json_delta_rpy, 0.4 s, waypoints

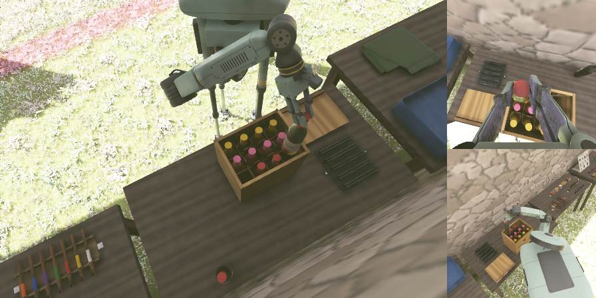R 574 251 1227, 39 40 -83, 72 -69 0, 29. Base. Camera 960 98 1860, -38 -10 -92, -12 99 -6

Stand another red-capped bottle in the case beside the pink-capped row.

{"arm": {"position": {"x": 3.6, "y": 10.4, "z": -153.3}, "rotation": {"roll": 0.4, "pitch": -0.2, "yaw": 0.0}, "grip": 0.00}, "base": {"forward": 0.0, "left": -0.1, "turn_left": 0.0}}
